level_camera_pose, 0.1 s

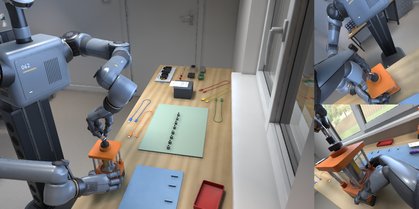R -219 735 759, 10 49 86, 99 1 -12, 89, tips 17 -10 123, 28 92 124, 6 99 125, -17 98 122. L -214 560 788, 1 100 1, 97 0 -23, 1, tips 17 -39 123, 24 -55 124, 6 -59 125, -13 -40 60. Base. Camera 797, -2 49 87, 100 3 0
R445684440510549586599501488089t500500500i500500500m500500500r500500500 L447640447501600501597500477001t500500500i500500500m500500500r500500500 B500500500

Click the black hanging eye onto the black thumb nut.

R445684440510550586599501488074t500529504i505487501m496485500r494494501 L447640447501600501597500477000t501496499i500502499m500503499r500500499
